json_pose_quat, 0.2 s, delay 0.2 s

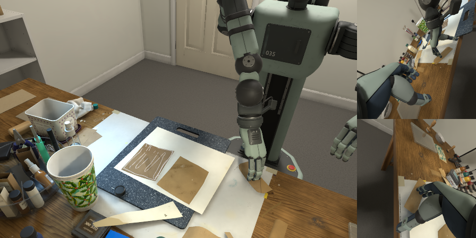R 530 37 784, -15 -14 -98, 73 65 -21, 81, tips 12 -11 103, 18 89 104, 3 90 105, -11 90 102. L 488 232 891, 15 -8 -99, -85 50 -16, 52, tips 13 -7 105, 17 -72 105, 3 -72 105, -11 -72 102. Camera 1060 101 1307, -69 -39 -60, -49 87 1
{"right": {"position": [0.530, 0.037, 0.784], "rotation": [0.042, -0.408, -0.907, 0.096], "gripper": 0.081, "thumb": [0.012, -0.011, 0.103], "index": [0.018, 0.089, 0.104], "middle": [0.003, 0.090, 0.105], "ring": [-0.011, 0.090, 0.102]}, "left": {"position": [0.488, 0.232, 0.891], "rotation": [0.044, -0.497, 0.864, -0.070], "gripper": 0.052, "thumb": [0.013, -0.007, 0.105], "index": [0.017, -0.072, 0.105], "middle": [0.003, -0.072, 0.105], "ring": [-0.011, -0.072, 0.102]}}

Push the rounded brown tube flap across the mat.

{"right": {"position": [0.487, 0.060, 0.782], "rotation": [0.050, -0.477, -0.872, 0.095], "thumb": [0.012, -0.010, 0.104], "index": [0.018, 0.089, 0.105], "middle": [0.004, 0.088, 0.106]}, "left": {"gripper": 0.051, "index": [0.017, -0.071, 0.105]}}
